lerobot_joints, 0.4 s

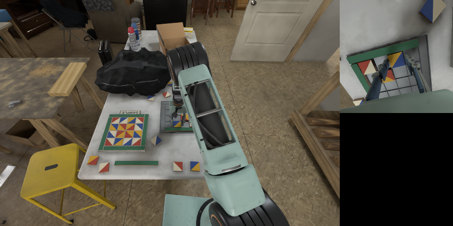R joints -24 61 -13 86 19 35 -4, 561 146 37, 0 0 -100, -10 100 0, 53. Torso joints 408. Base. Camera -3 142 800, 64 6 -77, 9 -100 0
{"j1.pos": -24.2, "j2.pos": 61.3, "j3.pos": -12.7, "j4.pos": 86.2, "j5.pos": 19.4, "j6.pos": 34.7, "j7.pos": -3.7, "grip.pos": 39, "t1.pos": 408.0, "forward.pos": 0.0, "left.pos": 0.0, "turn_left.pos": 0.0}

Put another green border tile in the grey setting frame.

{"j1.pos": -25.1, "j2.pos": 57.9, "j3.pos": -12.5, "j4.pos": 88.8, "j5.pos": 18.1, "j6.pos": 35.4, "j7.pos": -5.1, "grip.pos": 27, "t1.pos": 408.0, "forward.pos": -0.1, "left.pos": 0.0, "turn_left.pos": 0.0}
